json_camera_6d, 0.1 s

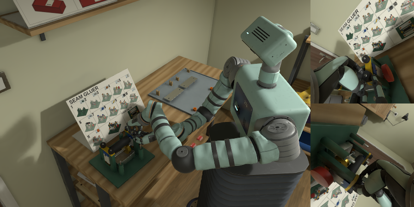R -88 149 1188, -70 -21 68, -69 44 -57, 13, tips 13 21 104, 14 57 105, 5 36 55. L -97 145 1187, 0 79 61, 96 16 -21, 3, tips 4 -31 101, 13 -55 105, 6 -37 53. Base. Camera 992, 0 -79 -61
{"right": {"position": [-0.088, 0.149, 1.188], "rotation": [0.176, 0.873, 0.455, -0.692, 0.439, -0.573], "gripper": 0.013, "thumb": [0.013, 0.021, 0.104], "index": [0.014, 0.057, 0.105], "middle": [0.005, 0.036, 0.055]}, "left": {"position": [-0.097, 0.145, 1.187], "rotation": [0.264, -0.586, 0.766, 0.965, 0.164, -0.207], "gripper": 0.003, "thumb": [0.004, -0.031, 0.101], "index": [0.013, -0.055, 0.105], "middle": [0.006, -0.037, 0.053]}, "base": [0.000, 0.000, 0.000]}

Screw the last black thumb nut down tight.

{"right": {"position": [-0.088, 0.149, 1.188], "rotation": [0.175, 0.873, 0.455, -0.691, 0.439, -0.575], "gripper": 0.023, "thumb": [0.013, 0.015, 0.104], "index": [0.014, 0.063, 0.106], "middle": [0.005, 0.036, 0.060]}, "left": {"position": [-0.096, 0.144, 1.188], "rotation": [0.264, -0.586, 0.766, 0.964, 0.164, -0.208], "gripper": 0.022, "thumb": [0.012, -0.014, 0.104], "index": [0.014, -0.065, 0.105], "middle": [0.006, -0.036, 0.058]}, "base": [0.000, 0.000, 0.000]}
